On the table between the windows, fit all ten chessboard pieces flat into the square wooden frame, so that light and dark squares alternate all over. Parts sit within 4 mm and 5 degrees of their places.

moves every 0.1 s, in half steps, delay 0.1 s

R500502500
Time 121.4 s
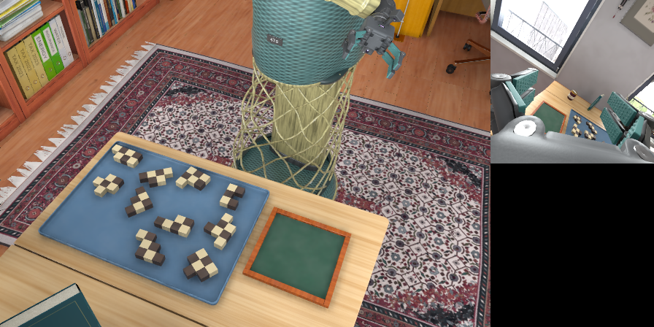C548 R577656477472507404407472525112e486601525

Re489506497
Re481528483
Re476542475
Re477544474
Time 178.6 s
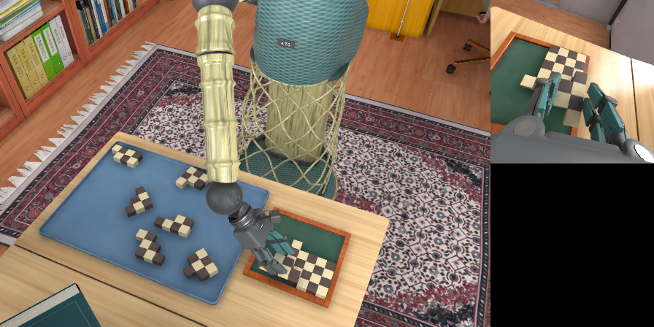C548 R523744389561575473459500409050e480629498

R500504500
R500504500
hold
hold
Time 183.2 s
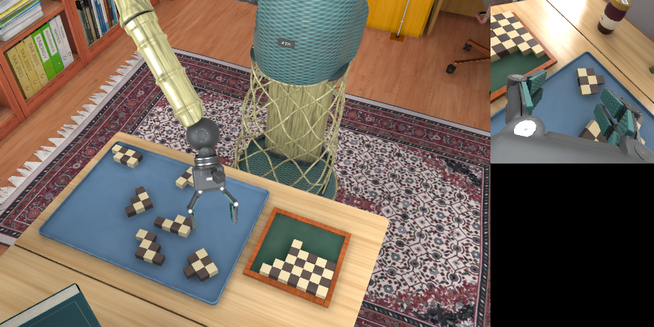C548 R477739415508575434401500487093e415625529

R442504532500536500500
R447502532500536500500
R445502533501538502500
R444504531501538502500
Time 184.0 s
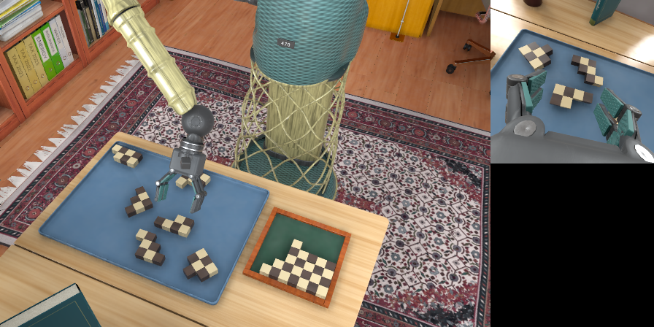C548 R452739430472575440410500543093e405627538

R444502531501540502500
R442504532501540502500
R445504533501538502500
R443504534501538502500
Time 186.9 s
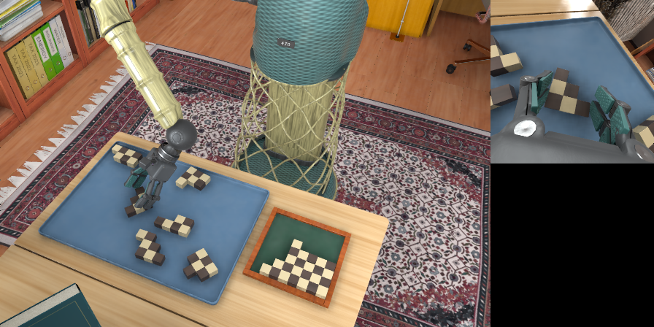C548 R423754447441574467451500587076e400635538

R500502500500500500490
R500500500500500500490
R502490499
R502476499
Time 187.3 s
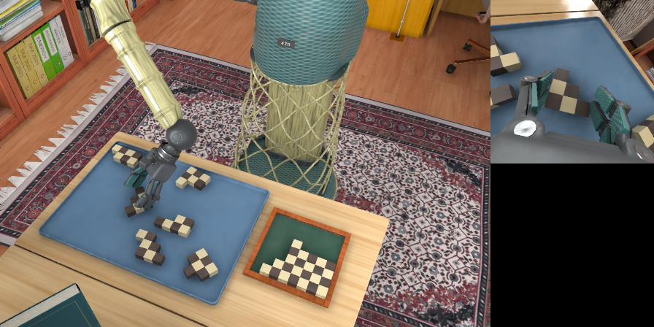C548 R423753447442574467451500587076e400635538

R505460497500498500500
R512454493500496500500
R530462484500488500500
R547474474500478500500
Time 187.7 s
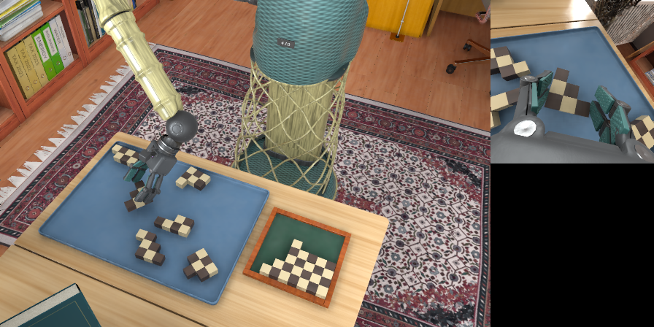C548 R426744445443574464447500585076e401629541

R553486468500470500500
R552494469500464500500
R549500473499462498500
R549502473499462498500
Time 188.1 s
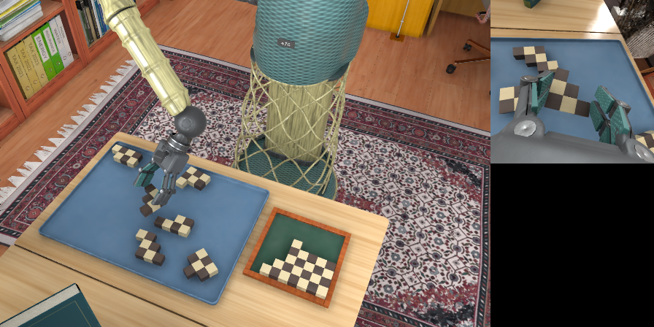C548 R437742439454574452427500569076e403628539

R551502472499460498500
R551502472500460500500
R551502472500462500500
R551502472499462498500
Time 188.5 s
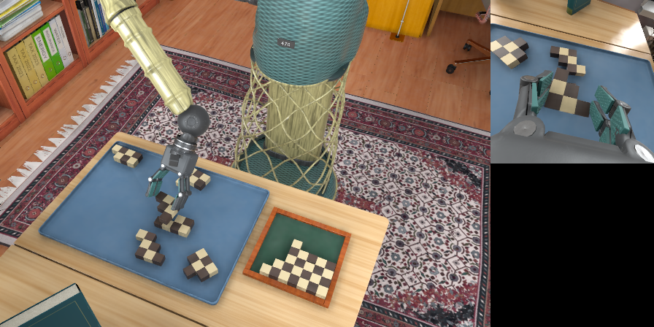C548 R448742432470574440411499545076e404628538

R549502473499460498500
R550502475499460498500
R552502474499462498500
R551502472500462500500
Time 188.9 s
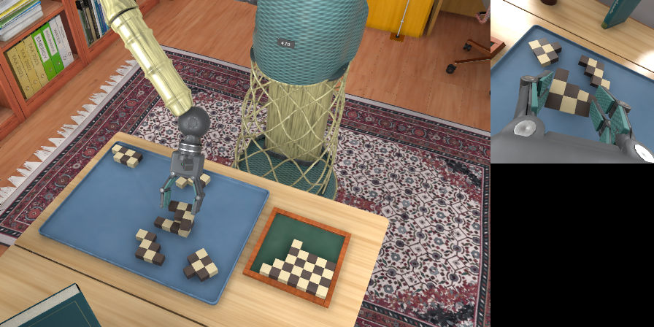C548 R459742426488574434401500517076e405628537

R551502472500462500500
R552500474499462498500
R550502475499460498500
R550502475502460499500
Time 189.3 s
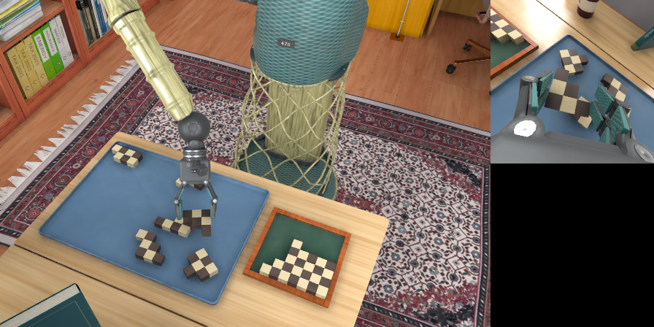C548 R470742420508574433401500488076e409627533

R549502473502462499500
R552500474500462500500
R552500474500462500500
R550502475500462500500
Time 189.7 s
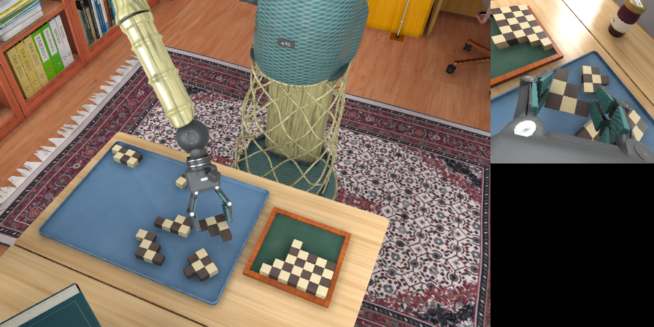C548 R482742415527574439409500459076e423619526

R550502475500462500500
R550502475500462500500e597464463
R550500475500462500500e585480466
R548500476500462500500e577490468
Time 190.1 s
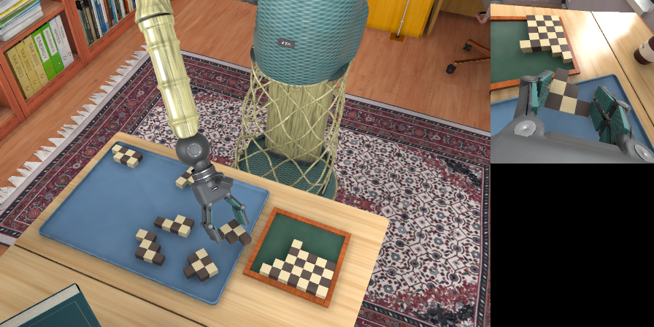C548 R493742409544574450425500434076e442614516

R548502476500462500500e568500469
R550502475500464500500e559508470
R550502475499466498500e551514472
R547504477499468498500e547518474
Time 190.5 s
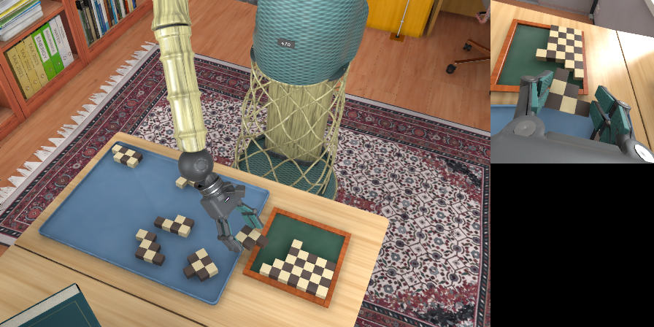C548 R504741403556574464446500416076e455618509

R547506477500474500500e544520476
R546506475500482500500
R537508480500490500500
R525510487
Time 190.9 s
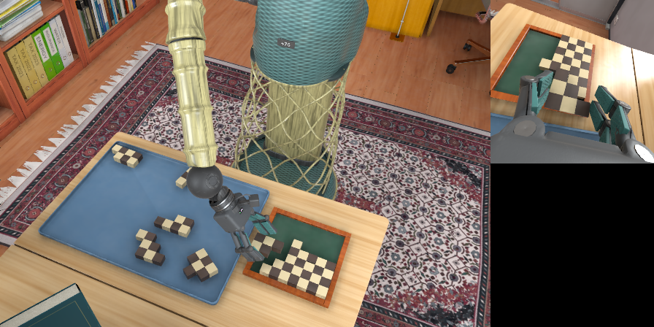C548 R513743398561575473459500409076e464623503

R513510495
R503510498497500499500
R500510500
R500510500500500500500
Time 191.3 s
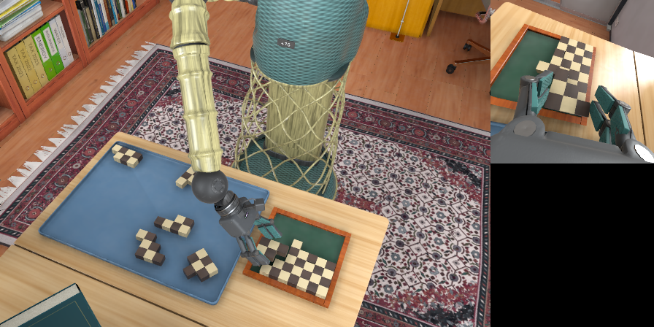C548 R514745397561574472460499409076e464625502

R500508500
R500506500
hold
hold
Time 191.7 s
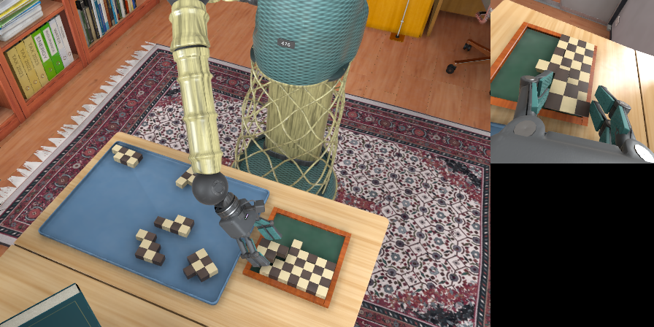C548 R514746397561574473459500409076e464626502

R500502500
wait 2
R498506501
R498510504
R499512503
R500512500
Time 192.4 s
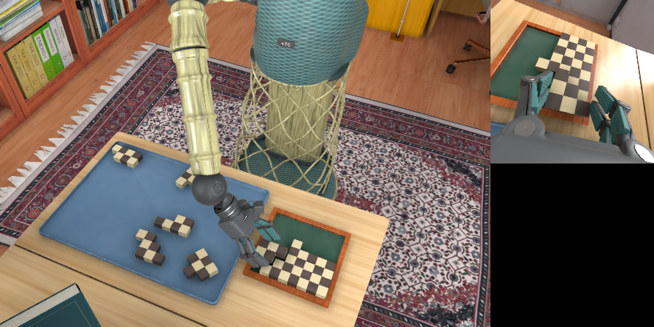C548 R514747398561574473459500409076e463627502

R500512500
R500514500
R502514499
R503512498
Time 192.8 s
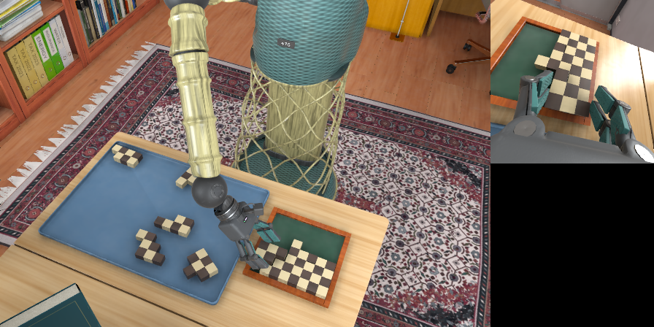C548 R514750397561574473459500409076e463629501

R503514498
R502518499
R500516500
R497510499
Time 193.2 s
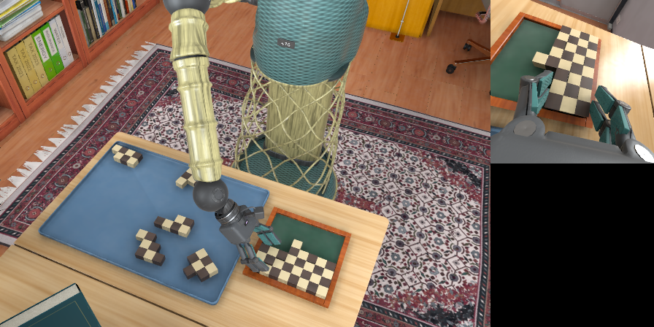C548 R514753397561574473459500409076e463632500

hold
R497502499
R499502498
hold
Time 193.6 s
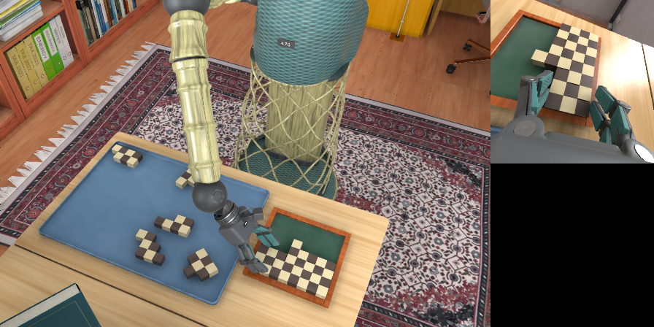C548 R514753397561574473459500409076e463632500

hold
R500502500500500500510
R500502500500500500509
hold
hold
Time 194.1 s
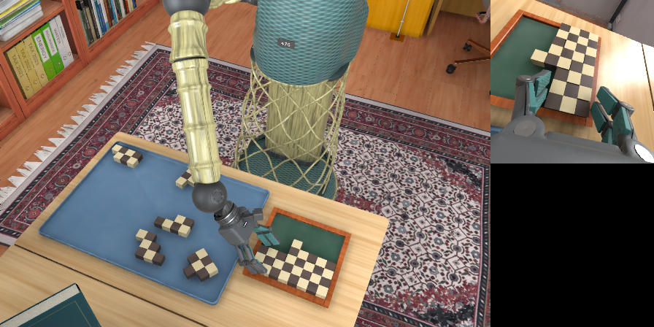C548 R514753397561574473459500409085e463632500

R500500500
R500490500
R500476500500500500482
R495458503500506500500
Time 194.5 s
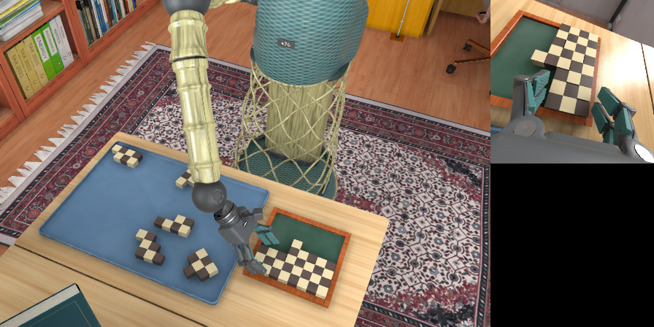C548 R514751397561574473459500409082e463630501

R487448505500514500500
R475454513500524500500
R464466517500532500500
R458478520500534500500
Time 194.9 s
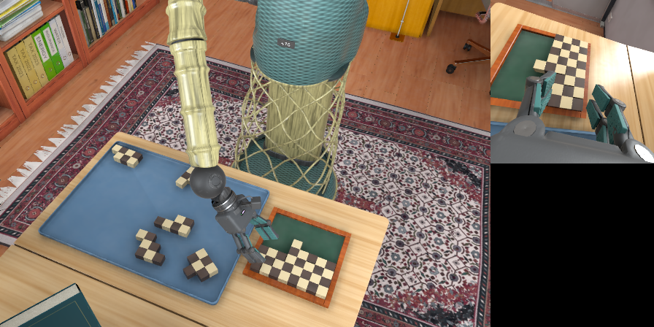C548 R510741399557574464447500415067e460618507

R455488522500536500500
R453494523500538500500
R452498524500538500500
R450500522500536500500
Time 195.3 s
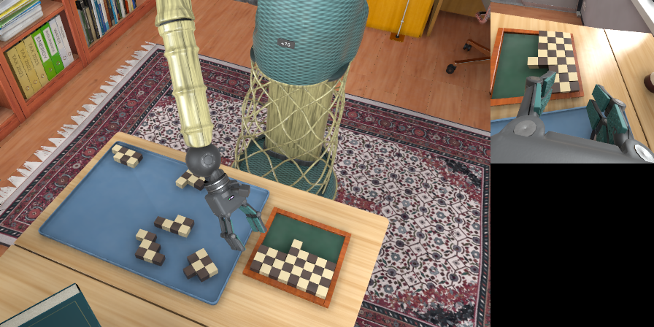C548 R500738403545574450425500433067e449612514

R452502524500536500500
R452502524500536500500
R452504524500538500500
R452504524500538500500
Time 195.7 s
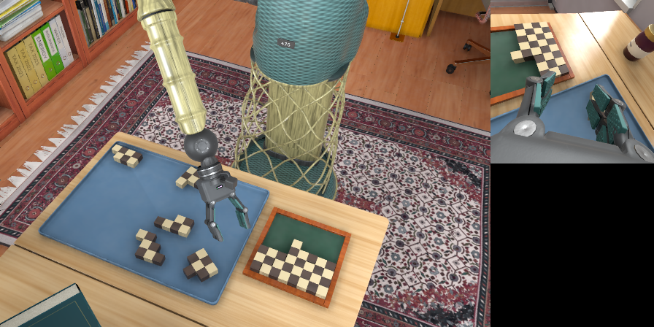C548 R489738409529574439410500457067e430616522

R452502524500536500500
R452502524498536501500
R453502523498538501500
R453504523500538500500
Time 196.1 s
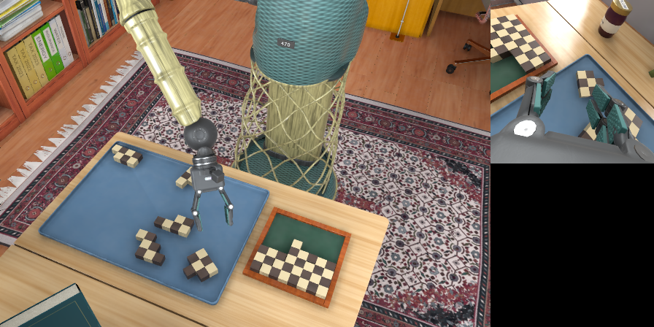C548 R478738414510574433401500484067e415624529

R453504523500536500500
R454506525500536500500
R452506524500536500500
R455510522500534500500
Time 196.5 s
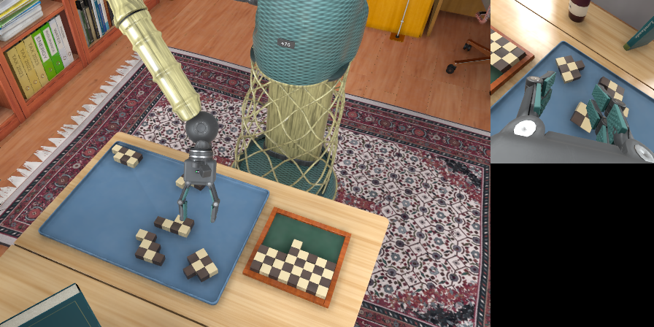C548 R467738420492573433401500512067e410626533

R461514521498532501500
R466522518499526503500
R471528515501520502500e500498500
R480528510500512500500e502500499
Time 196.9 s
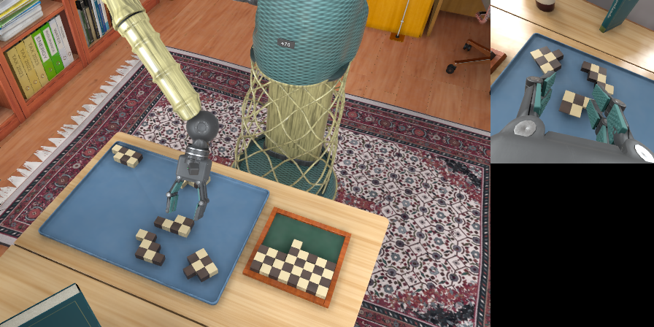C548 R458742424477573436406500533067e409629532

R491524505e498500501
R497516502e500498500
Re501494502
hold
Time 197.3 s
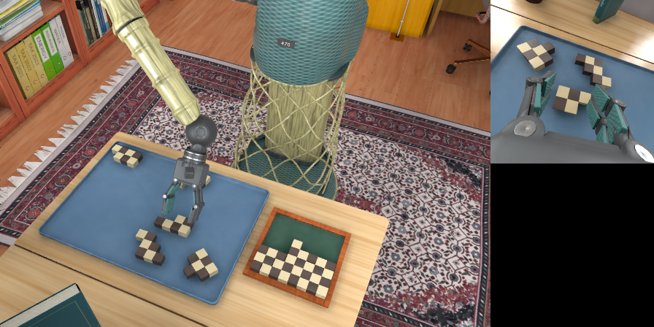C548 R456746425475573436407500537067e408631531

hold
hold
R504512502500502500500
R504524502
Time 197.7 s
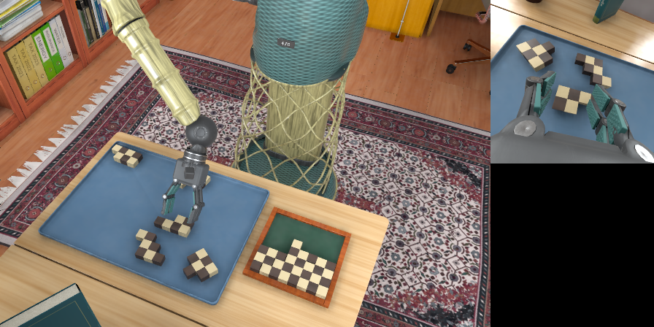C548 R457747425475573437407500537067e409632531

R503530501
R503530501
R503524501
R500514500
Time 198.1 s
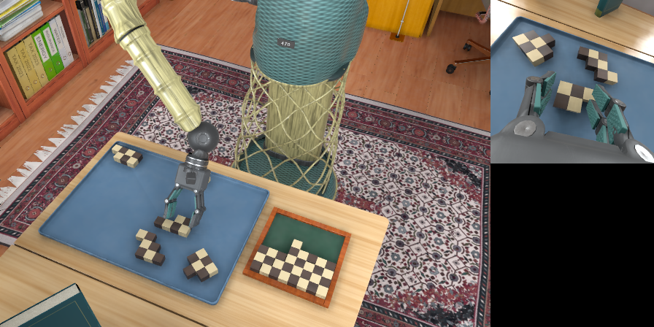C548 R457752425475573437407500538067e409636529

R500506500
hold
R502502499500500500460
R502502499500500500460
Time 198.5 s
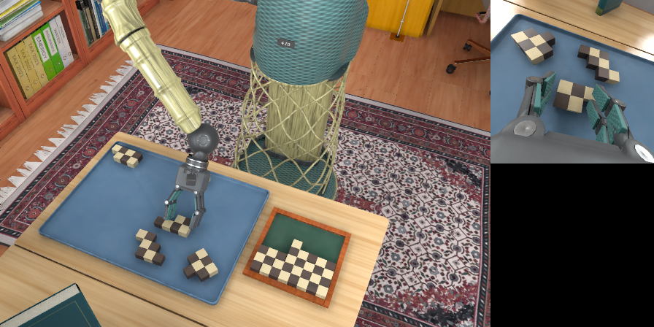C548 R457753425475573437407500538065e409636529

R500502500500500500460
R501502502500500500460
R501500502500500500490
R500490500500500500490
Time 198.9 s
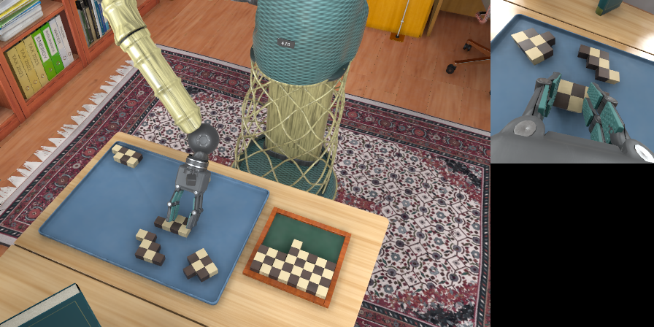C548 R457753425475573437407500537050e409636529

R502478499500500500490
R504464500
R511456498
R531462493
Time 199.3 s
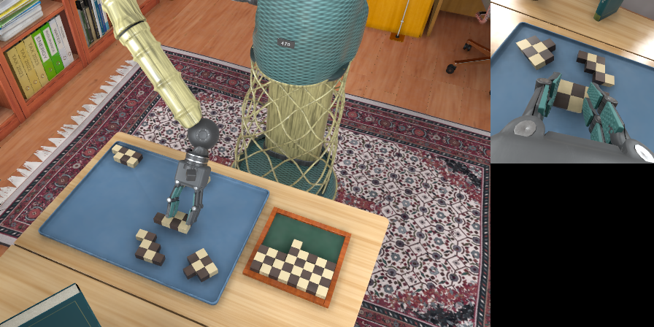C548 R458745425475573436407501537050e409631531

R554470489
R579482484501500502500
R594492479
R602500479
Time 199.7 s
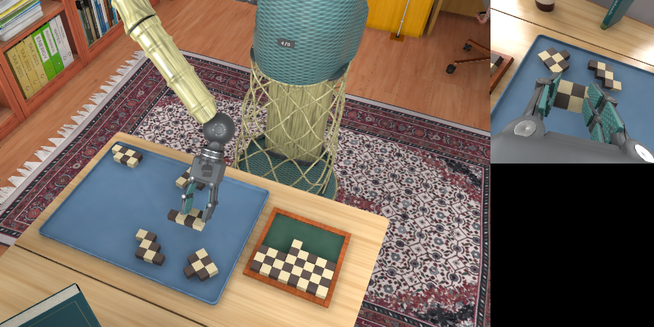C548 R474741422474573437407500537050e419628524

R603500478
R602500479e576492455
R604500480
R602502479500502500500
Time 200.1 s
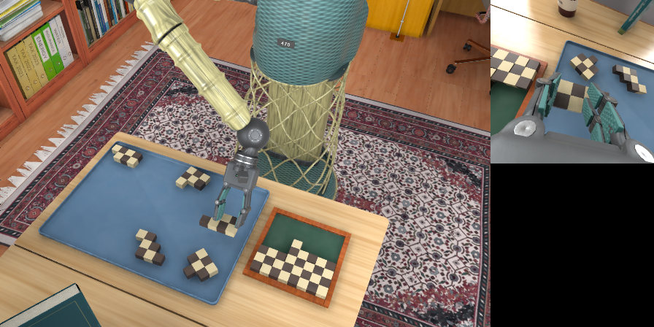C548 R496740417474573437407500538050e435629513

R604502480
R602502479
R602500479497500499500
R602500479
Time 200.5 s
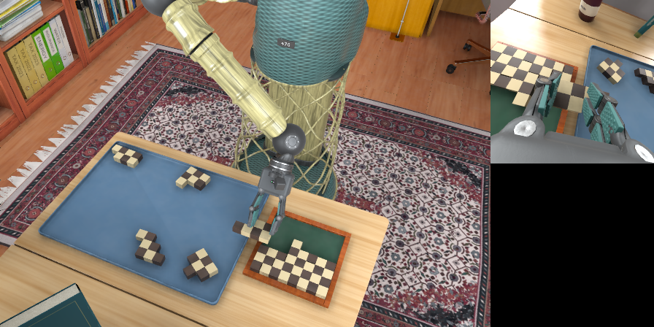C548 R519740412473573437408500539050e452632503

R604502480
R602502479
R602502479500500500500
R594502482e580506483
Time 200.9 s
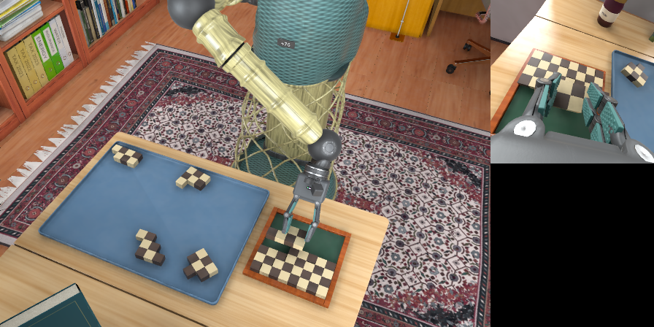C548 R541741407473573438408500539050e470636497

R583504483
R569504487
R555506491499500498500
R537506492
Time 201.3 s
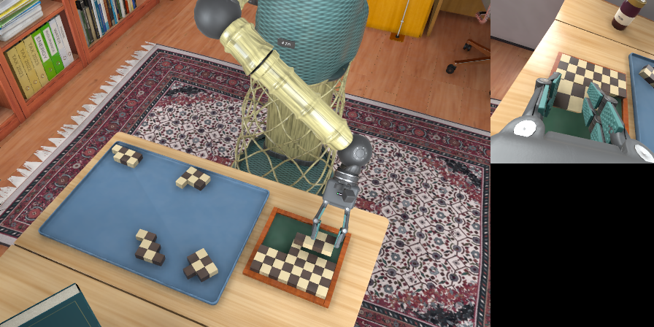C548 R557741404473573438408500539050e484640494

R525508495
R511512498
R502512499
R500510500
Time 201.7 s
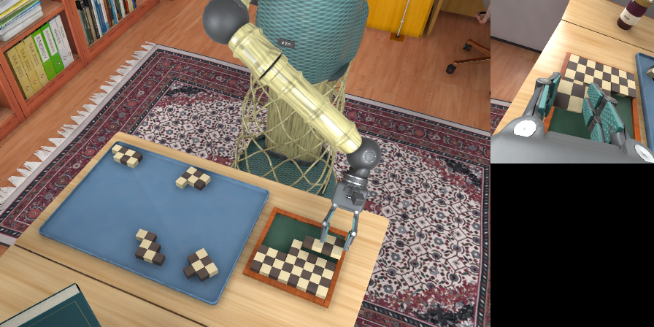C548 R560743403474573437408500539050e487642493

R501508502
R501508502
R500506500
hold
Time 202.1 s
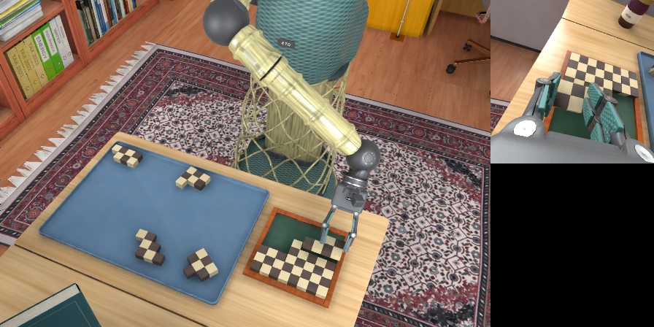C548 R560745403474573437408500539050e487643493

R500504500
hold
hold
hold
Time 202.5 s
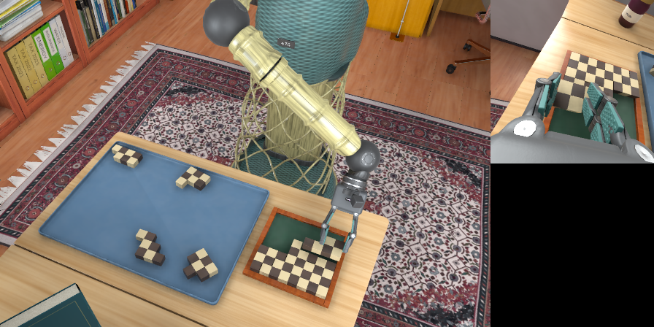C548 R560745403474573437408500539050e487643492

R499506505501502502500
R498512508
R499514505498502501500
R500512500
R500514500
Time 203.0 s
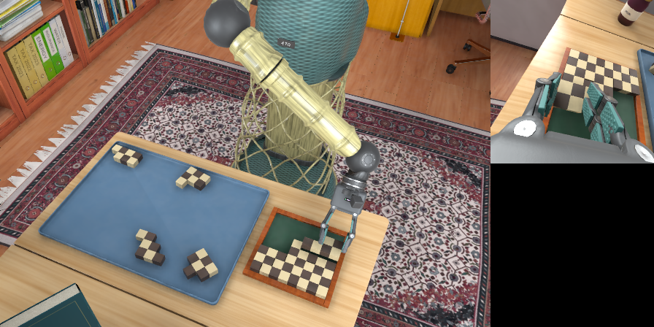C548 R560747404472573438409500540050e488644492

R500514500
R496514500
R494512501
R496510500
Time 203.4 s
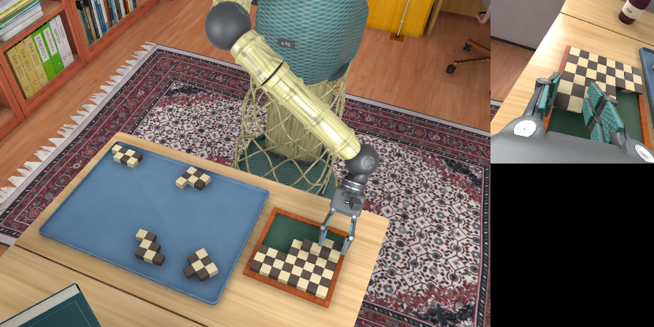C548 R559749404472573437409500541050e488646492

R498508501
R500512500
R500514500
R499512498
